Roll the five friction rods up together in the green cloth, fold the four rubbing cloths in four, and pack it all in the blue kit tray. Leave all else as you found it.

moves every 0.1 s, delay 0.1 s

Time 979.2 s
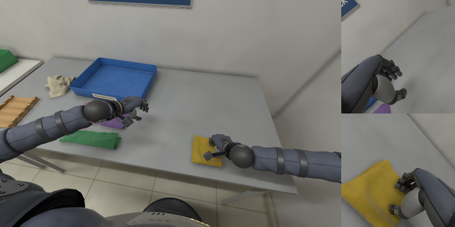C552 R553657315500600501491499600040t515519624i521574625m504574625r487575622l472577609e627577263 L468625345520596518452525416031t515476624i521430625m504430625r487429622l472428609e377584275 E510552

R511503486
R511503485
R512503485
R511503485
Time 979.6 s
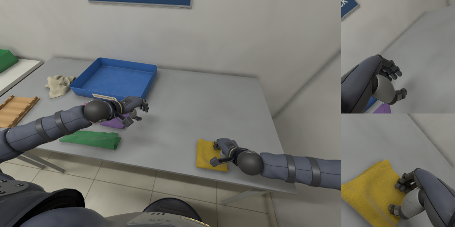C552 R557657309500600502491498600040t515519624i521574625m504574626r487575622l472577609e630576257 L468625345520596518452525416031t515476624i521430625m504430625r487429622l472428609e377584275 E510552

R510503485
R510503486
R510503486
R509503486m500500499
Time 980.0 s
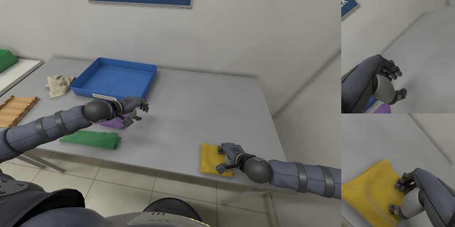C552 R561657304500600502491498600040t515519624i521574625m504574626r487575622l472577609e633575251 L468625345520596518452525416031t515476624i521430625m504430625r487429622l472428609e377584275 E510552

R509502486
R508502486
R508502487
R507503488i499501500
